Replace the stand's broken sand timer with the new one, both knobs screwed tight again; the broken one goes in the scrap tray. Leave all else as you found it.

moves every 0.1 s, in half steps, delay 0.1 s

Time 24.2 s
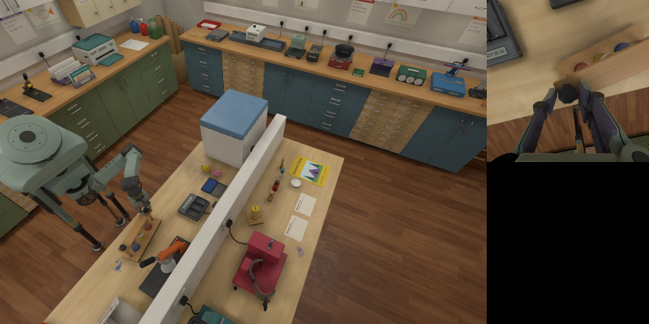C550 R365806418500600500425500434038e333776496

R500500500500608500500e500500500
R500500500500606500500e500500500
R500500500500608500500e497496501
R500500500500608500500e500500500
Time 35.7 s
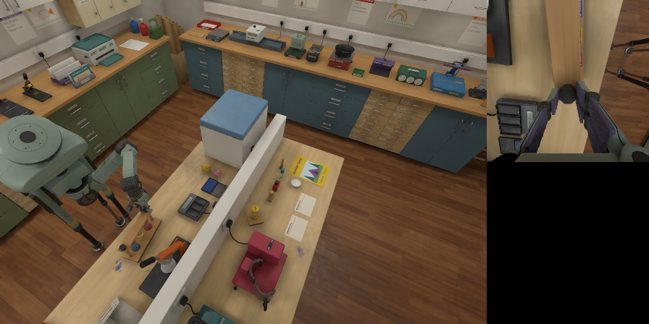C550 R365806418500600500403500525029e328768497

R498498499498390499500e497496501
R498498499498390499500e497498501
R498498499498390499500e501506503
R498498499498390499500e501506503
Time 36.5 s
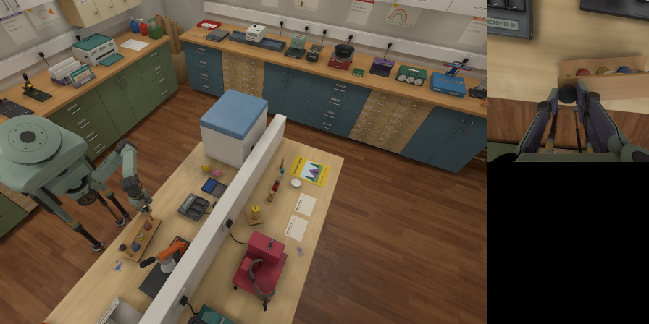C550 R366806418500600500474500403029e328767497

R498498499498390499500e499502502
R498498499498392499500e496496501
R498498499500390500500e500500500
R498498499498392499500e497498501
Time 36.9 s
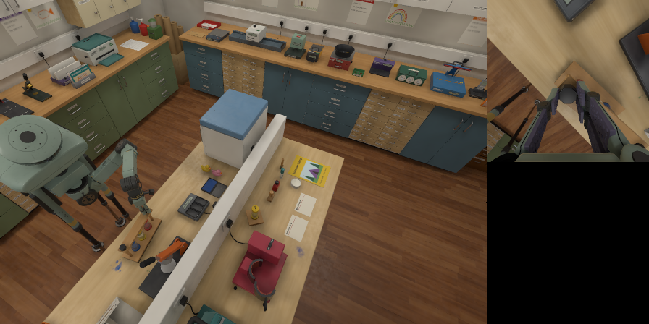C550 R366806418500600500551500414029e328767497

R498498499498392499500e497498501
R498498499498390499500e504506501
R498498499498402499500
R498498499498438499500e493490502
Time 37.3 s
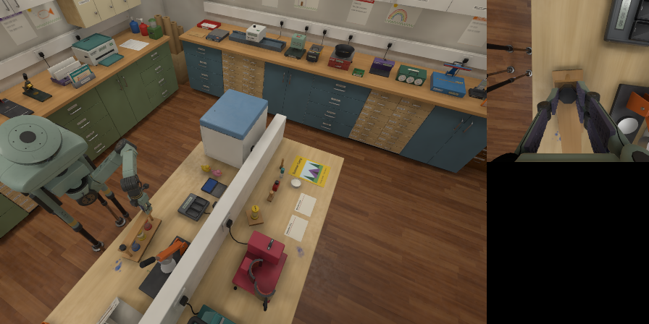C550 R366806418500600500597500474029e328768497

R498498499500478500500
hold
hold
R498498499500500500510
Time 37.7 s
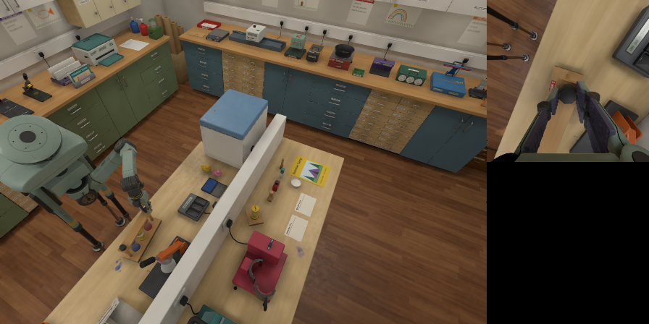C550 R366806418500600500600500501029e327766497

R498498499500500500509
hold
hold
R502500501500510500500
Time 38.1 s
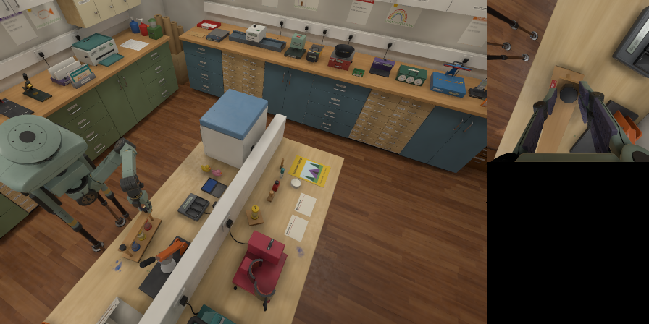C550 R365805417500600500600500502038e327766497

R500500500500548500500
R500500500500586500500
R500502500500606500500
R500502500500606500500
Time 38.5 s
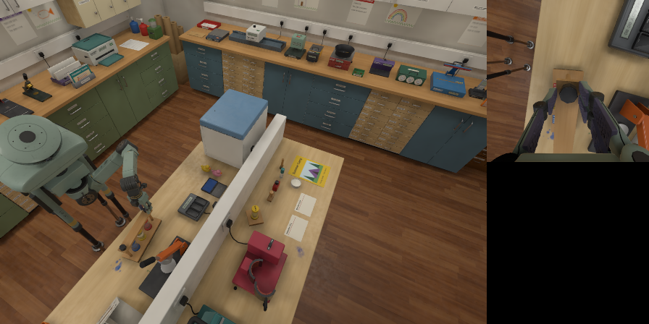C550 R365805418500600500595500469038e330770497

R500500500500608500500e514524497
R500500500500606500500e501500498
R500500500500608500500e501498498
R500500500500606500500e498496499
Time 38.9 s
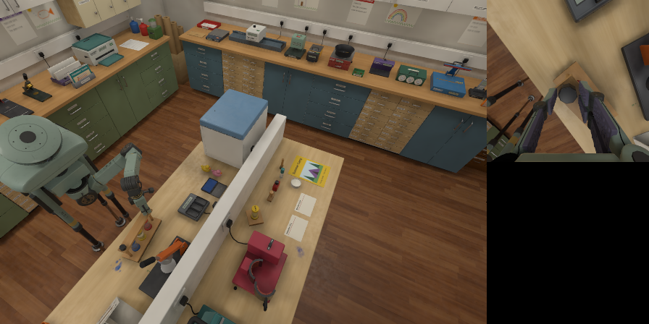C550 R365805418500600500546500411038e333776496

R500500500500608500500e501500498
R500500500501608498500e500500500
R500500500501608498500e497496501
R500500500500606500500e500500500
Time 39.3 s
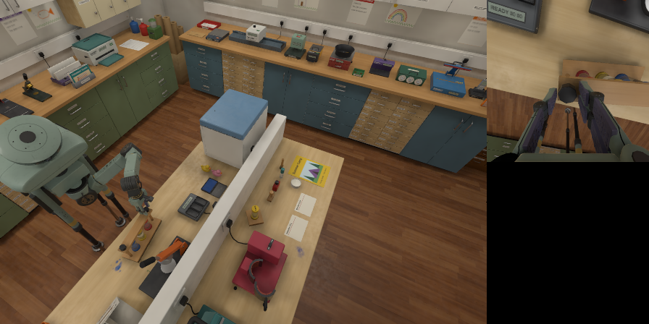C550 R365805418500600500469500405038e333776496

R500500500500606500500e498496499
R500500500500608500500e500500500
R500500500500608500500e500500500
R500500500500606500500e498496499
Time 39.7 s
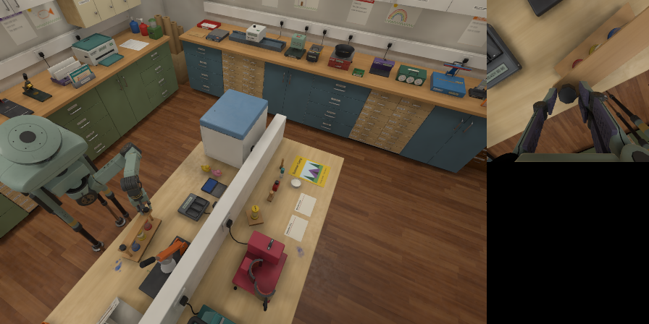C550 R365805418500600500411500455038e333775496

R500500500500610500500e503502499
R500500500500608500500e500500500
R500500500500610500500e500500500
R500500500501610498500e500500500
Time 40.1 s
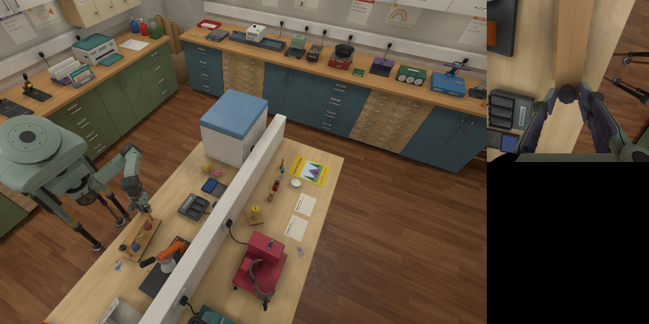C550 R365805418500600500405500530038e333775496

R500500500501606498500e498496499
R500500500500608500500e503504499
R500500500500606500500e503504499
R500500500500596500500e504506499
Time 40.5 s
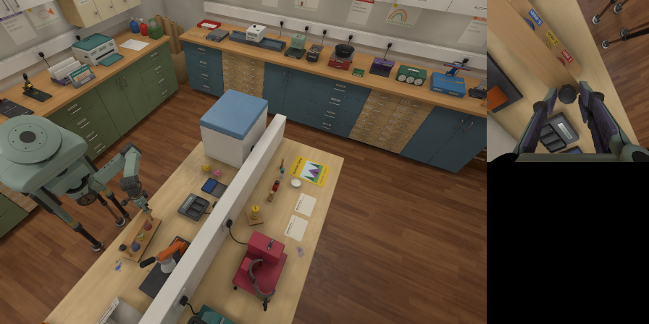C550 R365805418500600500455500589038e333775496

R500500500500560500500
hold
hold
R500500500500500500486
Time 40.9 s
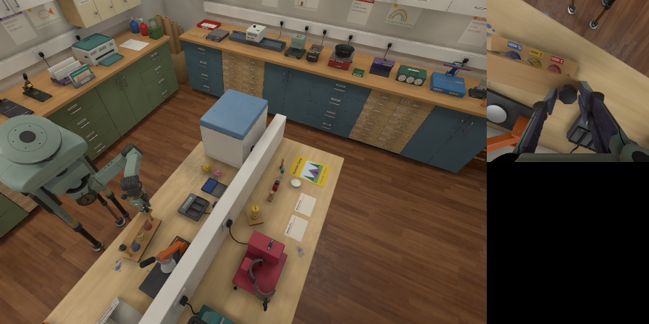C550 R365806418500600499499501600038e334777496

hold
hold
hold
hold
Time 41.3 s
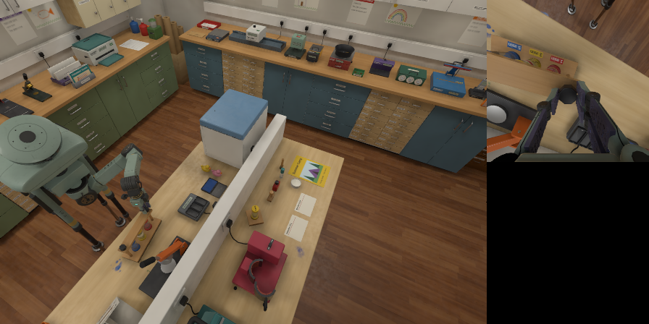C550 R365806418500600499499501600029e334777496

hold
R500500500500490500493
R500498500500450500500
R500498500500410500500e471454502
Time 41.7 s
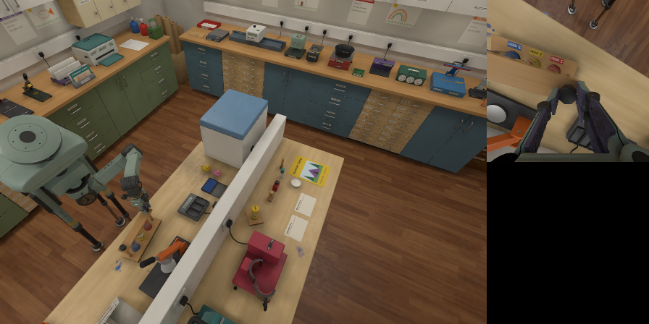C550 R365806418500600499496501600029e334777496

R500498500500392500500
R500498500500390500500e478466501
R500498500500390500500e487480500
R500498500500388500500e496494499
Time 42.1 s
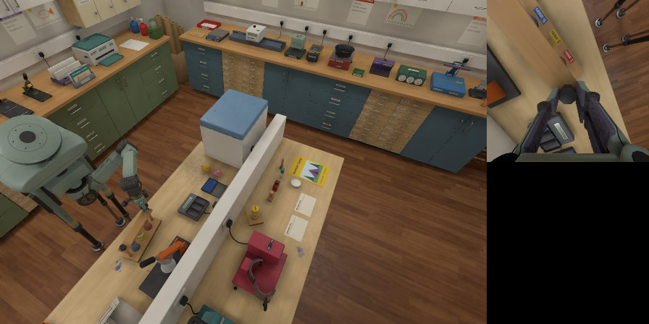C550 R365805418500600500432500574029e328768497

R500498500500388500500e503504499
R500498500500388500500e500500500
R499498502500388500500e500498500
R497498501500388500500e504506501
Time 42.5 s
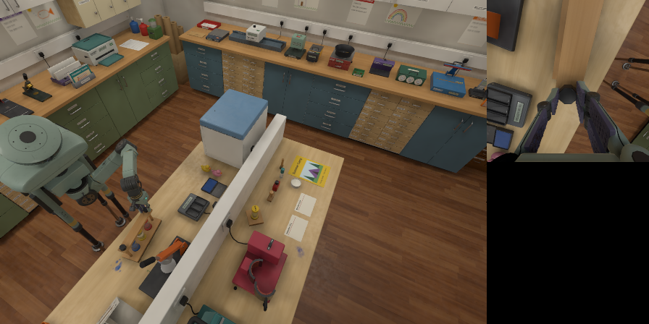C550 R365805417500600500400500501029e328767497

R497498501499386502500e497498501
R497498501497388501500e497498501
R497498501500390500500e504506501
R497498501500388500500e500500500
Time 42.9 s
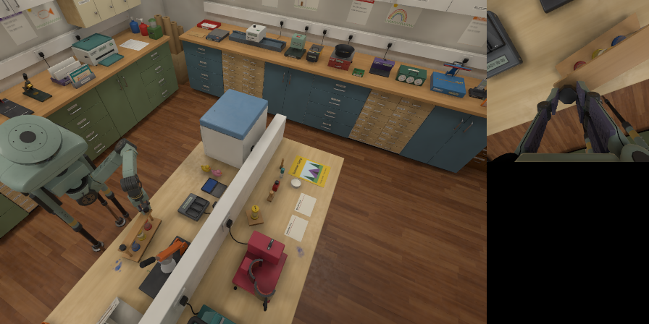C550 R366805418501600500430500428029e328767497

R497498501499390502500e498498499
R498498499499392502500e496494499
R496498499500388500500e498498499
R496496499498390499500e504506501
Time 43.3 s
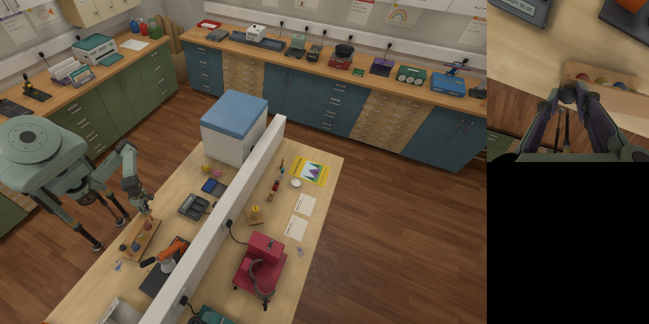C550 R366805418500600500504500400029e328767497

R496496499497388501500e502502501
R496496499497388501500e498498499
R496496499498390499500e502504501
R498496499498400499500e496496501
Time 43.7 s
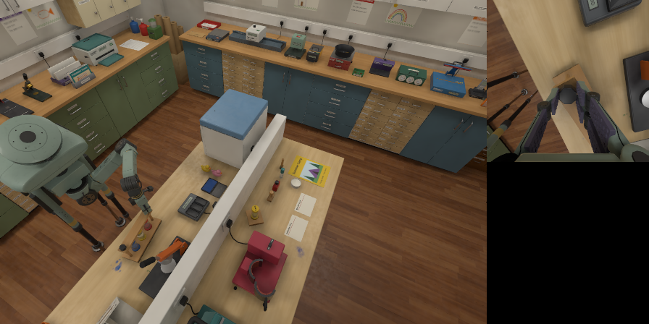C550 R366805418500600500575500434029e328767497

R498498499499436502500
hold
hold
hold
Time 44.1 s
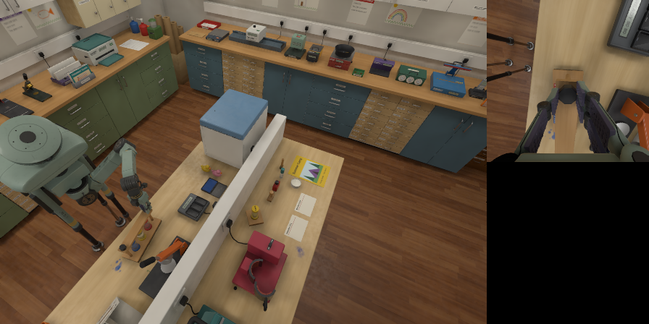C550 R365805418500600500597500476029e327766496

R499492497498502499500e506506500
R498480495498504499500e515512495
R490464480500514500500e526512480
R486456463502522501500e529500462
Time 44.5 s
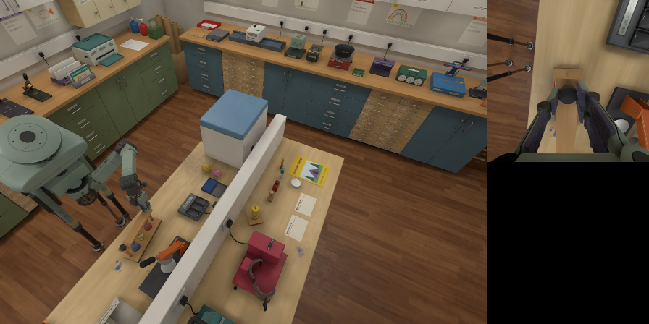C550 R365802417500600499597499474029e328767496

R477464434502532501500
R467480414500536500500
R462492399500538500500
R459498396498538499500
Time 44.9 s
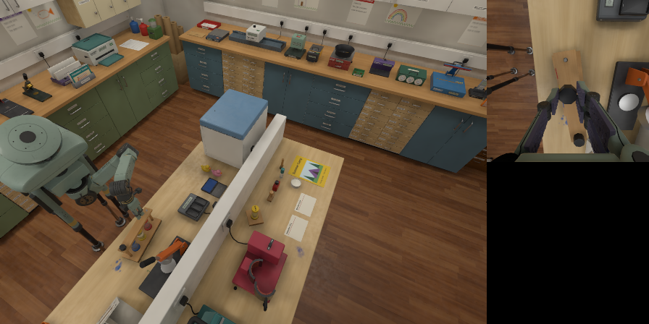C550 R359795402500600500588500452029e335766486

R461500396498538499500e534496417
R461500396498538499500e532498412
R461500396500538500500e527498408
R461502396500538500500
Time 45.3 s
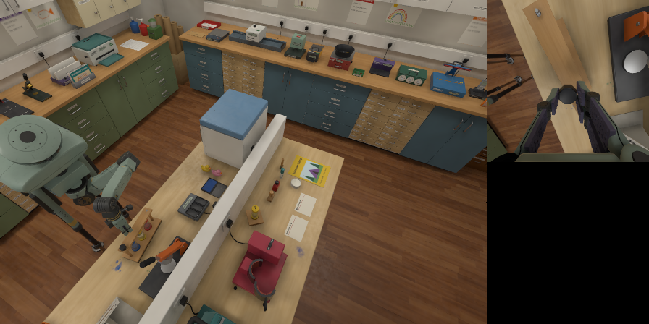C550 R351796380500600500571500429029e342764468

R461504396498538499500
R461510396498538499500
R465528409498538499500
R470548419498538499500
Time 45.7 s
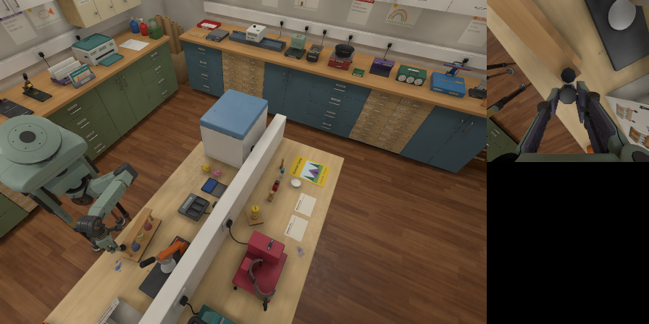C550 R343797358500600501549500413029e345763447

R479574439498536499500
R485592454498538499500e524556464
R489604471497538501500
R493608483499538502500
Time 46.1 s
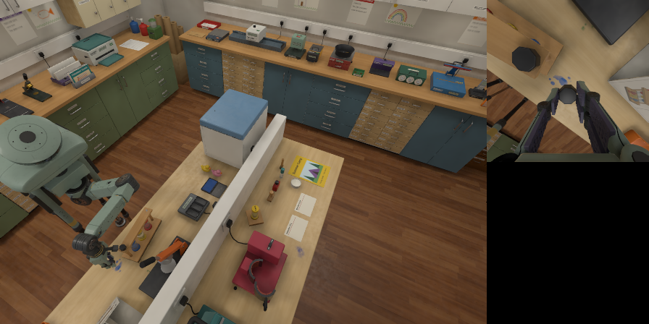C550 R338813346501600500523500403029e348771434

R496604492500534500500
R498596495498530499500
R499578497498520499500e511528506
R500554500500510500500e505514504
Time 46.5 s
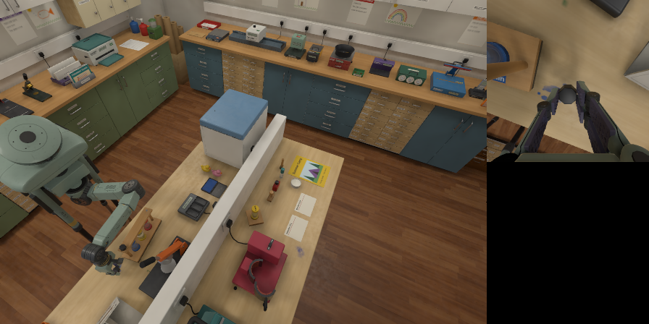C550 R338835344500600500499500400029e353783433

R500530500
R502516501
R502506501
R500502500
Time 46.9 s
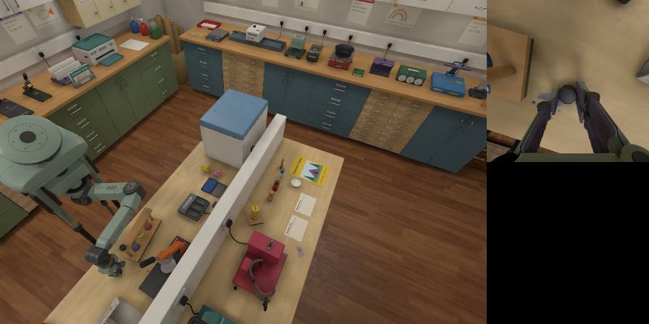C550 R338841344500600500497500400029e354785433

hold
hold
hold
R500502500500500500513
hold
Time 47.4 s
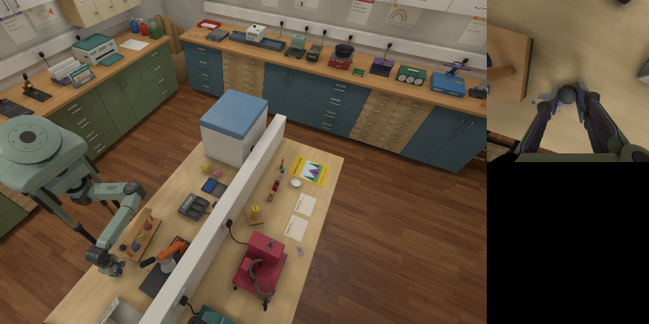C550 R338841344500600500497500400029e354785433

hold
hold
hold
hold
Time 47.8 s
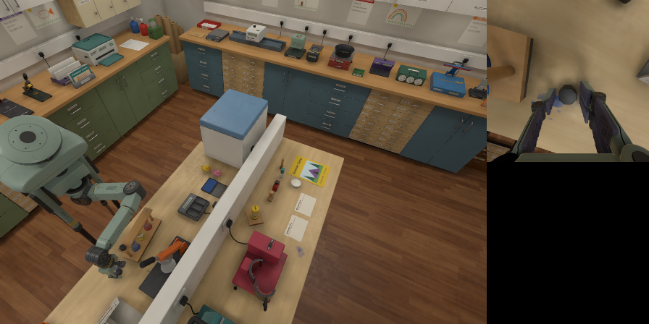C550 R338841344500600500497500400042e354785433

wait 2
R500492500
R500480500500502500500
R500456500500508500500
R501434503500516500500
R502412505500526500500
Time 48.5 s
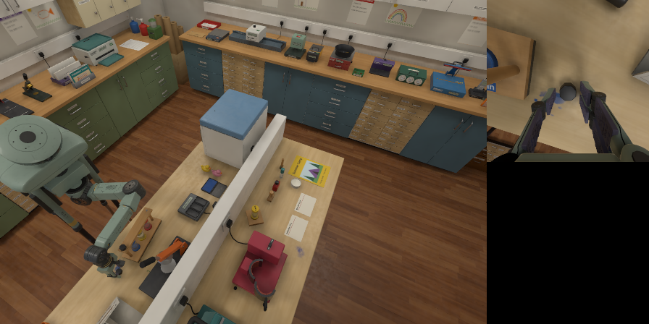C550 R338837344500600500494500400042e353783433

R504398506500534500500
R507394511500536500500
R508398518500536500500
R518406532502538501500
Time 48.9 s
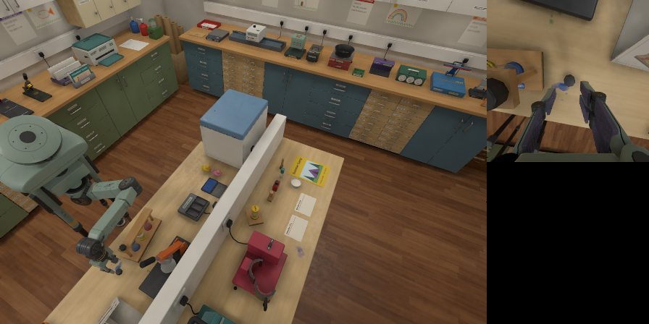C550 R339817346500600499473500404042e350776433

R527420548502538501500
R537448562502536501500
R541472570500534500500e511514553
R534490559500526500500
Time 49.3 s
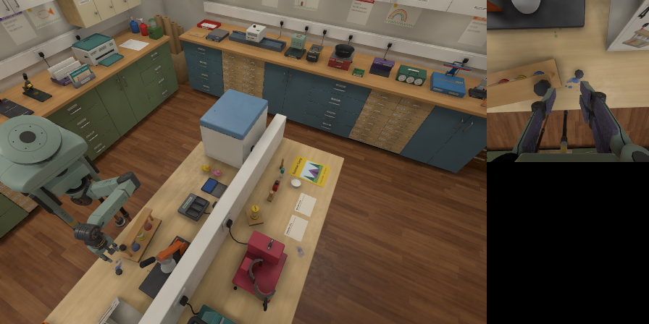C550 R344800355500600500448500415042e349771440

R522498538503516499500
R511502517503508499500
hold
hold
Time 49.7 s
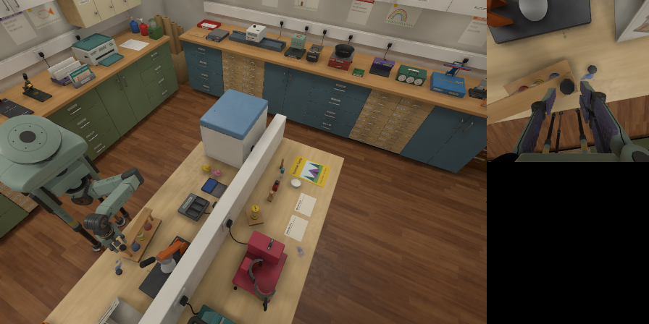C550 R349798364500600500436500423042e351774447

hold
R500506500
R500512500
R500520500e498496512
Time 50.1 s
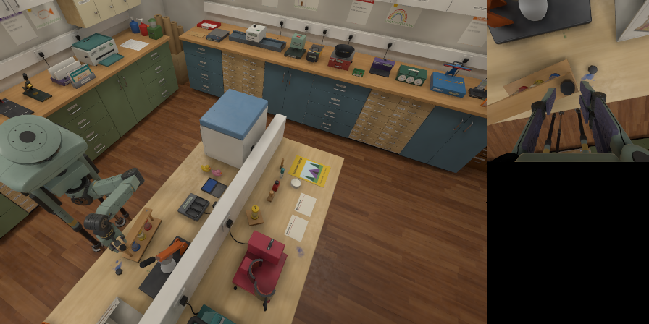C550 R349799364500600500436500423042e351774447

R500526500e492486516
R499528502e495492515
R500526500
R500518500
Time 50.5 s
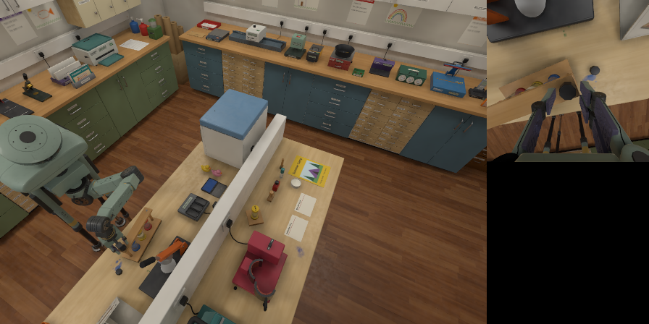C550 R349805364501600500436500423042e350773449

R500512500500508500500
R500506500500544500500
R500502500500584500500e506512496
R500500500500604500500e503506497
